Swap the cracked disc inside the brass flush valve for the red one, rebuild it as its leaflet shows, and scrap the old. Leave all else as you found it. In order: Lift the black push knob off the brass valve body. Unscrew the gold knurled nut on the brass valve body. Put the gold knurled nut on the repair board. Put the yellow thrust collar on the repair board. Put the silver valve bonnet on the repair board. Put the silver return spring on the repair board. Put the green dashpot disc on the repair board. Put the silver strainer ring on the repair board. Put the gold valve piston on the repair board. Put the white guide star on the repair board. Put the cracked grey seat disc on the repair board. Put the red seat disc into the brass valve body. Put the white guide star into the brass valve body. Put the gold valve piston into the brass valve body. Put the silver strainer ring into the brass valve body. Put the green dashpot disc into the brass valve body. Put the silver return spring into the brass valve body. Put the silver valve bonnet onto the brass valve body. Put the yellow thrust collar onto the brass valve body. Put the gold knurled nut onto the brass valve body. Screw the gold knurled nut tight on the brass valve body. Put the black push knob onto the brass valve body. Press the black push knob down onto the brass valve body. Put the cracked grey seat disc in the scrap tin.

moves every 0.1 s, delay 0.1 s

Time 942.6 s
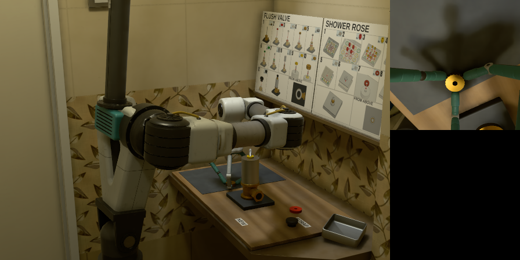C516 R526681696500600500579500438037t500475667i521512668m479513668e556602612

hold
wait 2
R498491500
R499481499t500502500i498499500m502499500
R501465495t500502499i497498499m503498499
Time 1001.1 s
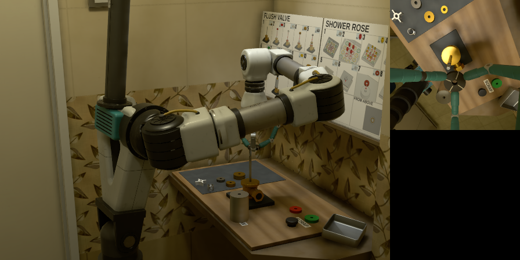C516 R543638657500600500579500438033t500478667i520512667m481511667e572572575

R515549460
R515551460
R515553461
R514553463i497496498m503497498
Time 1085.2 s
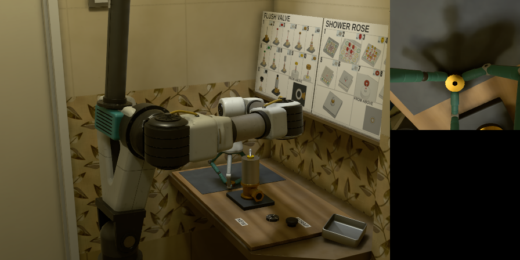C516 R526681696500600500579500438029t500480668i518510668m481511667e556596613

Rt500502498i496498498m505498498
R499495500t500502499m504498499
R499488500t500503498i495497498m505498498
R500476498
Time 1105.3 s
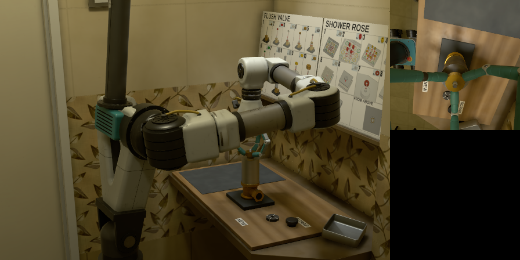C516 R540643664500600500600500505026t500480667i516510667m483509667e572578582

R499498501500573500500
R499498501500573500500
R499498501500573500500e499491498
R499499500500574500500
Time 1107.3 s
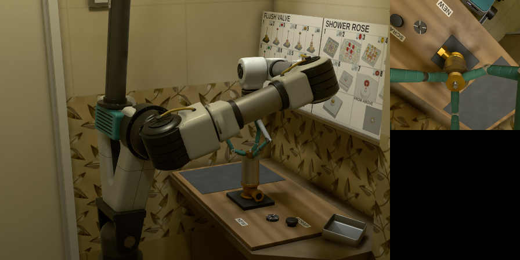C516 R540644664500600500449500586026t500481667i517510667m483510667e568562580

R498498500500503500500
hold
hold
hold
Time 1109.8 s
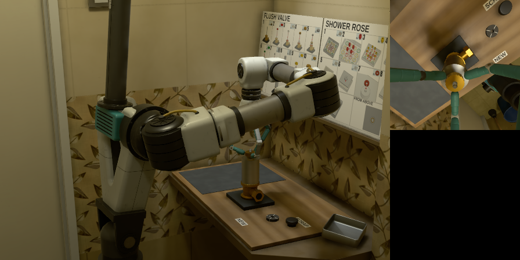C516 R540643664500600500426500433036t500476667i521512668m479512667e571571581

R499499500500427500500
R499499501501427500500
R499500500500427500500
R498499500500427500500
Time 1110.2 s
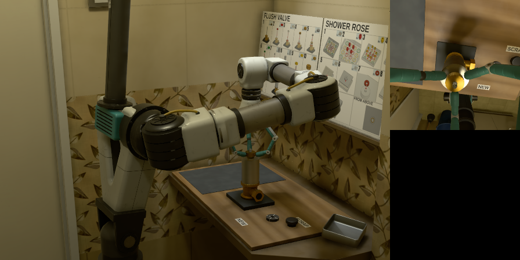C516 R540643664500600500511500401036t500476667i521512668m479512667e571574581

R498499500500427500500e501506500
R498499500500427500500
R499499500500427500500
R499499500500427500500
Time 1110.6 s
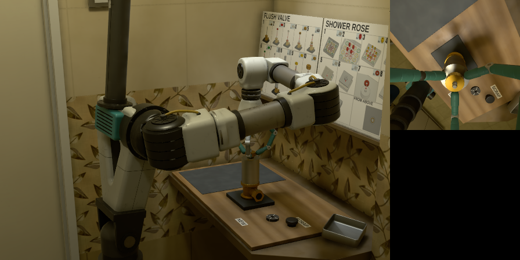C516 R540643664500600500581500441036t500476667i521512668m479512667e571577582

R499499501500427500500
R499499501500426500500
R498499500500426500500
R498499500500427500500
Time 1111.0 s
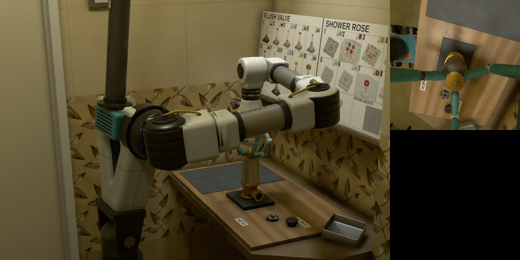C516 R540643664500600500598500521036t500476667i521512668m479512667e572579582

R498499500500427500500e501505499
R499499501500427500500
R499499500500427500500
R499500500500439500500
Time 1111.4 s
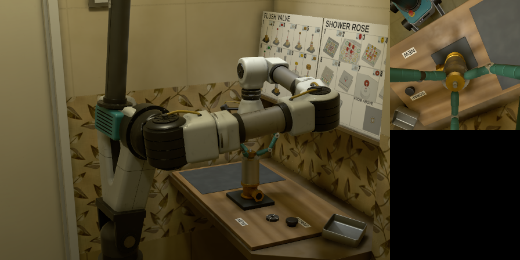C516 R540643664500600500550500587036t500476667i521512668m479512667e572581582

R499500500500462500500
R498499500500482500500
hold
Rt500505500i495497499m504498500
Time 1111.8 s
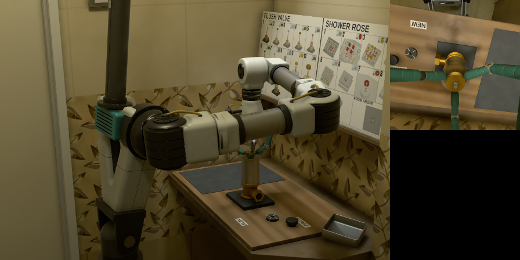C516 R540644664500600500498500600036t500476667i521512668m479512667e572582582

hold
Rt500505500m504498500
Rt500501500i501500500m501500500
Rt500503498i497498498m503498498
Rt500505496i493496496m507496496
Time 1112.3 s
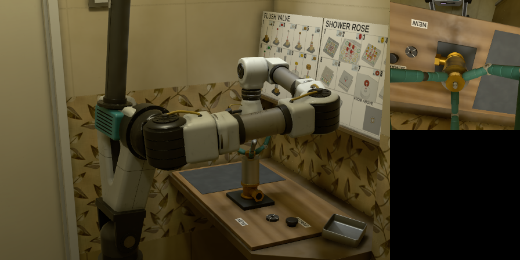C516 R540644664500600500497500600027t500481667i518510667m483510667e572582582

R499499501t500505497
Rm506497497
R499498500500513500500m505497498
R499499500500535500500
R499499500500555500500
R499499500500567500500e500493498
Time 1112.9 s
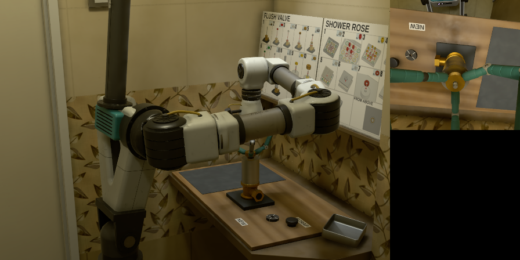C516 R540644664500600500511500599027t500481667i518510667m483510667e572582582

R499499500500571500500
R499498501500573500500
R499498501500573500500t500505498i492497497m506495497
R499499501500573500500t500506497i491496496
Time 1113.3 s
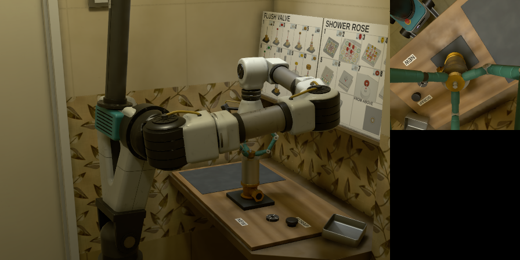C516 R540644664500600500577500563026t500481667i518510667m484510667e572580582

R499499500500573500500t500507497m507495496
R498499500500574500500
R499499500500574500500e499492499
R499499500500573500500
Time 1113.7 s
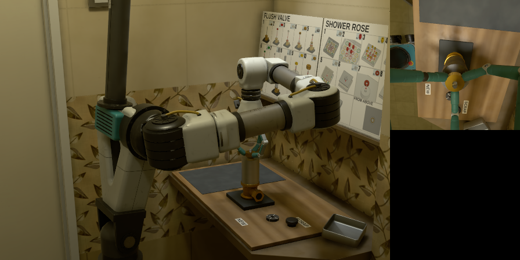C516 R540644664500600500599500485026t500481667i517510667m483510667e572579581

R499499500500573500500
R499499500500573500500
R499499500500573500500
R499499500500573500500
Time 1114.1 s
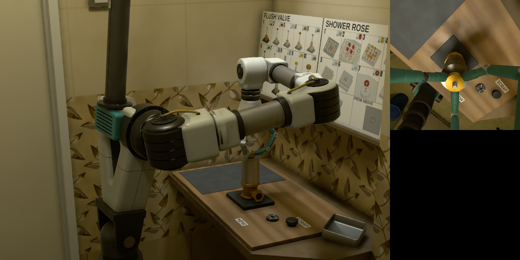C516 R540644664500600500555500416026t500481667i517510667m483510667e571576581

R499499500500574500500e499490497
R499499501500574500500
R499499500500573500500
R499499500500573500500
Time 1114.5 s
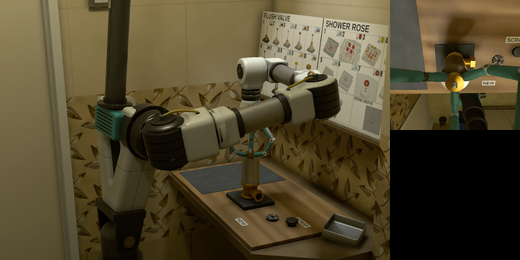C516 R540644664500600500474500403026t500481667i517510667m483510667e571573581

R499499500500573500500
R499499500500573500500
R499499500500573500500
R499499500500573500500e498489497
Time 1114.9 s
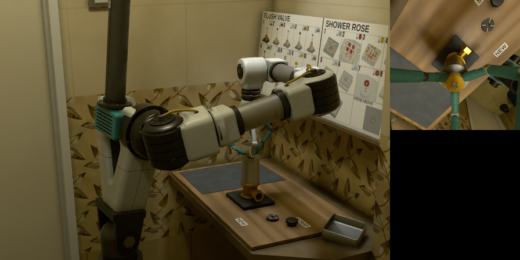C516 R540644664500600500411500454026t500481667i517510667m483510667e570570581

R499499500500574500500
R499499500500574500500
R499499500500573500500
R499499501500573500500
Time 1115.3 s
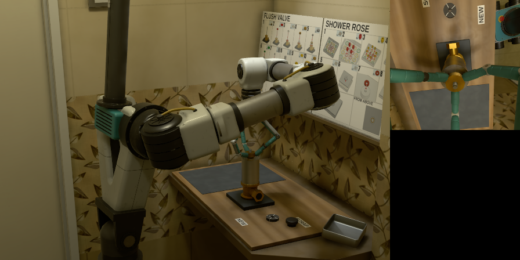C516 R540644664500600500407500536026t500482667i517510667m483510667e569566580

R499499501500561500500
R499499500500539500500
Rt500505497i493496497m506495496
Rt500504498i494496498m505495497
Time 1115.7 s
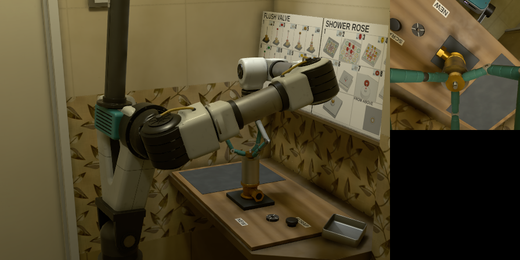C516 R540644664500600500452500588026t500482667i517510667m483510667e569563580

Rt500505497i493496497m506495496
Rt500504498i494496497m505495497
Rt500503499i496497498m503497498
Rt500501500i498499500m501499500
Rt500499500i500501500m499500500
Rt500499500i501501500m499501500
Rt500498500i502501500m498501500
R498499501t500497500i502501500m498501500
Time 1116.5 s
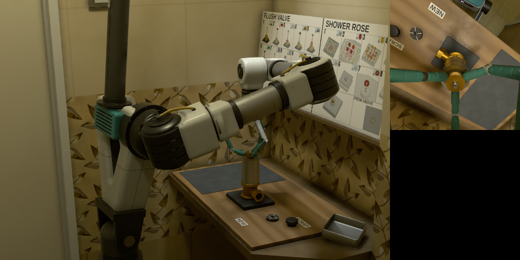C516 R540644664500600500457500590030t500480667i519512668m482511667e568563580

Ri502501500m498501500
Rt500498500
R498499500500496500500m499500500
R499499500500477500500t500499500m499500500
R499499500500455500500t500499500
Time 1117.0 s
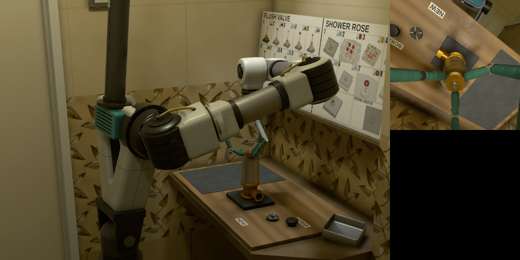C516 R540644664500600500454500589035t500477667i521513668m480512667e568563580

R499499500500439500500e503510501
R498499500500432500500
R498499500500429500500
R498499500500429500500
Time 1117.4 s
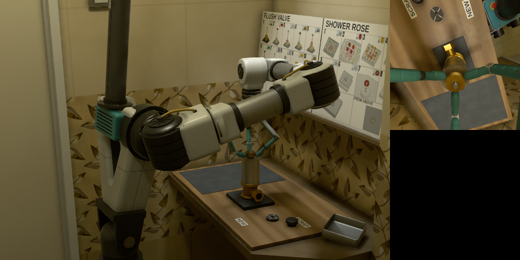C516 R540644664500600500409500541036t500476667i521513668m479512667e569566580

R499499500500428500500
R499499501500429500500
R499499501500428500500e502509500
R499499500500428499500
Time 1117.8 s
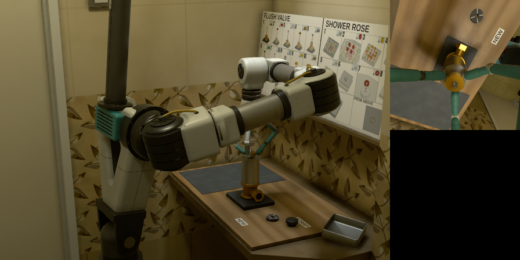C516 R540644664499600500408499462036t500476667i521513668m479512667e570570581

R498499500501428500500
R498500500500429500500
R499500500500429500500
R499499501500429500500
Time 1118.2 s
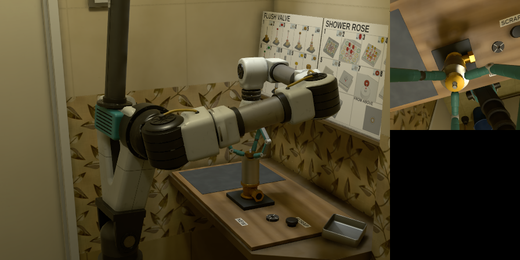C516 R540644664500600500465500406036t500476667i521513668m479512667e571573581

R498499500500428500500
R498499500501428500500
R499499500501428500500e502507498
R499499500500428500500
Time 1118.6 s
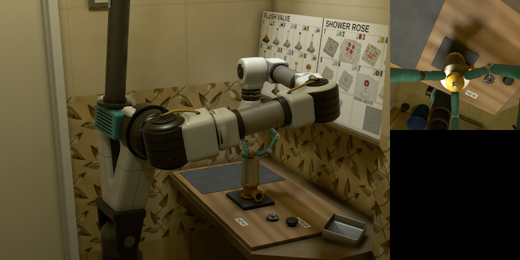C516 R540644664500600500545500411036t500476667i521513668m479512667e571576581

R499498500500428500500
R498499501500429500500
R498499501500429500500
R498500500500429500500
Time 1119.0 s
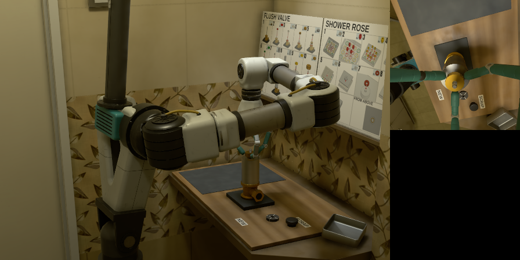C516 R540644664500600500596500472036t500476667i521513668m479512667e572578581

R499499500500428500500
R499499500500428500500e501504499
R499499500500428500500
R498499501501432500500
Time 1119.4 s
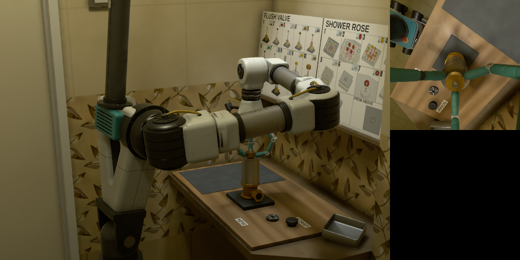C516 R540644664500600500591500542036t500476667i521513668m479512667e572580582

R498499500500451500500
R499499500500473500500
hold
Rt500503500i498498500m502498500
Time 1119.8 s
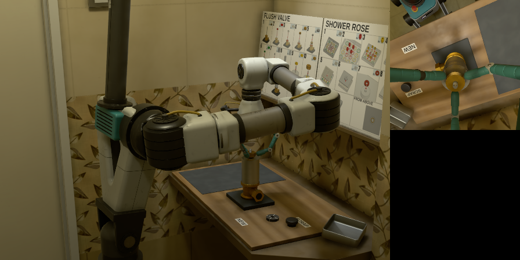C516 R540644664500600500549500587036t500476667i521513668m479512667e572581582

Rt500505500i496497500m504497500
Ri496497500
Rt500505500i495498500m504498500
Rt500502499i498499499m502499499
Rt500505497i493496496m507496496
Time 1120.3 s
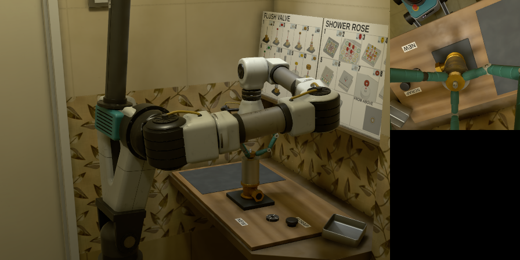C516 R540644664500600500548500588028t500481668i518510668m482510668e572581582

Rt500509494i489493493m512494493
Rt500510494i487493492m512493493
R498499501500504500500i488493493
R498498501500523500500
R498498501500545500500
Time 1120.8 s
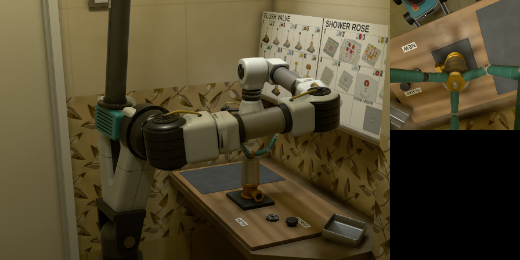C516 R540644664500600500549500587026t500482666i517510667m483509667e572581582

R498498501500561500500
R498498501500568499500
R498498501500570500500e499493500
R498498501500571500500
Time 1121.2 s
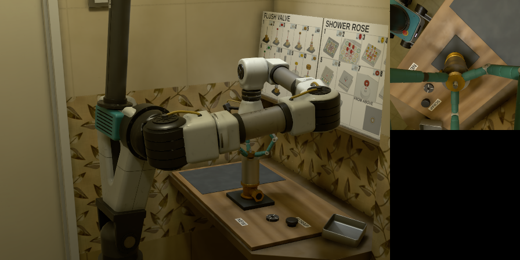C516 R540644664500600500584500555026t500482666i517510667m483509667e572581582

R499498501500572500500
R499498501499572500500
R499498501499572500500
R499498501500572500500
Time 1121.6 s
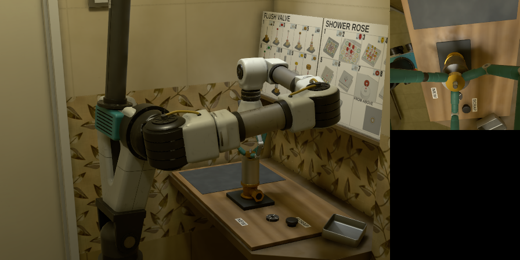C516 R540644664500600500594500467026t500482666i517510667m483509667e572578582

R499498501500572500500e500492496
R500498501500572500500
R500498501500572500500
R500498500500572500500
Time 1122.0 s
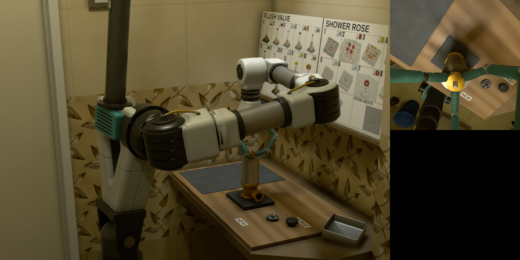C516 R539644664500600500540500408026t500482666i517510667m483509667e571576581

R500498500500572500500
R500498500500572500500e499490497
R500498500500572500500
R500498500500572500500
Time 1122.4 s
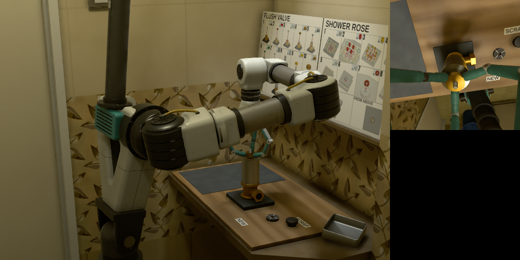C516 R540644664500600500460500408026t500482666i517510667m483510667e571573581

R499498500500571500500
R499498499500571500500
R499498499500572500500
R499498499500572500500
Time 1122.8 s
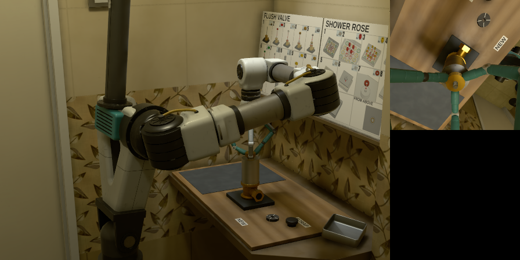C516 R540644664500600500406500466026t500482666i517510667m484510667e570570581

R499498499500572500500e497488499
R499498499500572500500
R498498499500572500500
R498498500500568500500t500508496i487494493
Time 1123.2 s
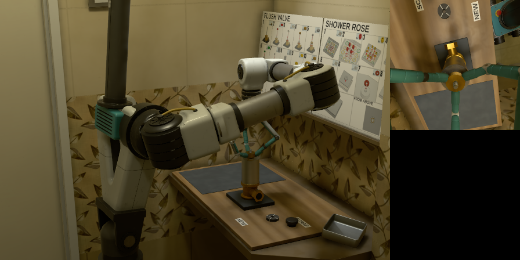C516 R540644664500600500411500546026t500482666i518509667m484510667e569566580

R498498500500549500500
Ri485496493
hold
Ri485497493m509490494
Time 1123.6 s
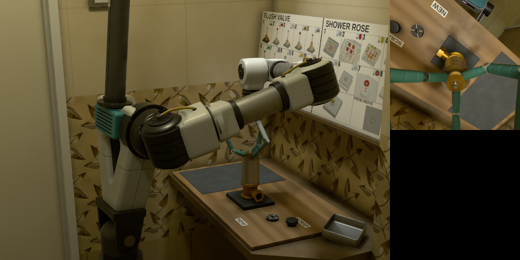C516 R540644664499600500452500588026t500482666i519508667m485511667e569563580

hold
hold
Rt500504498i492499497m505495497
Rt500501500i499500500m501500500
Rt500499500i501500500m499501500
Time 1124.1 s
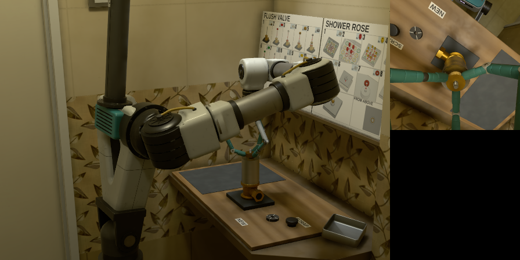C516 R540644664499600500456500590026t500481666i519508667m485511667e569563580

Rt500498500i501501500
Rt500498500i502501500m498501500
Rt500498500i502502500m498501500
Rt500494500i504503500m494503500
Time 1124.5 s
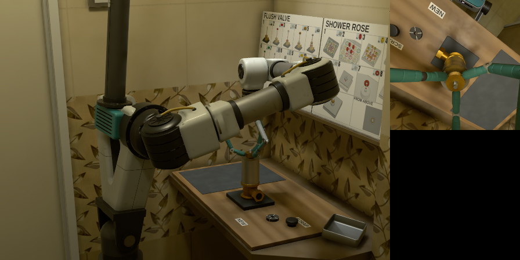C516 R540644664499600500456500590031t500479667i521509668m483513667e569563580

Rt500493500i503503500m494502500
Rt500496500i502503500m496501500
Ri500502500m498499500
hold
Rt500500501
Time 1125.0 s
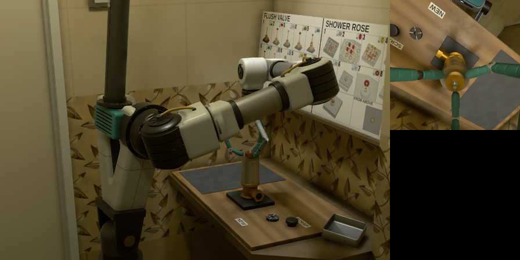C516 R540644664500600500456500590042t500473667i524514668m477514667e569563580

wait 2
R499491500
R499483499t500498500i502501500m498501500
R503478493500498500500
R507482485500496500500
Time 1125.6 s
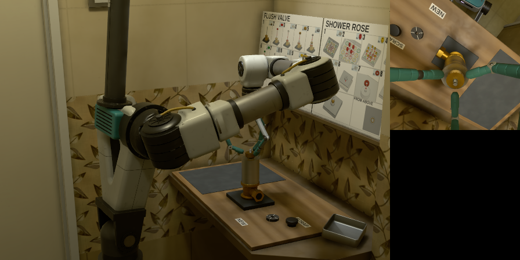C516 R540642664500600500456500590043t500472668i524514668m476514667e568562580

R515496472500493500500
R522511461500490500500
R527525453500488500500
R529534450500487500500e514520447
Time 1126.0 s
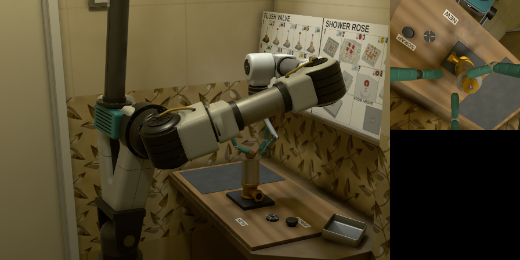C516 R545640654500600500448500586046t500470668i526515668m475515667e570562571

R529539450500487500500e512524446
R528542451499487499500e509523448
R527544452499486500500
R527544453499486500500
